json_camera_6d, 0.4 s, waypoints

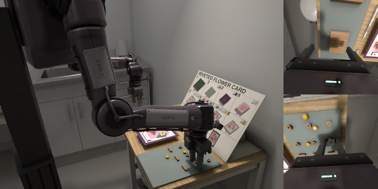R 211 261 760, 6 93 37, 33 33 -88, 35. L -28 60 1138, 6 92 38, 33 34 -88, 110. Base. Camera 567, -6 -93 -37
{"right": {"position": [0.211, 0.261, 0.760], "rotation": [0.941, -0.177, 0.287, 0.332, 0.334, -0.882], "gripper": 0.035}, "left": {"position": [-0.028, 0.060, 1.138], "rotation": [0.941, -0.179, 0.286, 0.332, 0.339, -0.880], "gripper": 0.110}, "base": [0.000, 0.000, 0.000]}

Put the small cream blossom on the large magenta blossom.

{"right": {"position": [0.211, 0.261, 0.760], "rotation": [0.941, -0.177, 0.287, 0.332, 0.335, -0.882], "gripper": 0.024}, "left": {"position": [-0.028, 0.060, 1.138], "rotation": [0.941, -0.180, 0.286, 0.332, 0.339, -0.880], "gripper": 0.110}, "base": [0.000, 0.000, 0.000]}
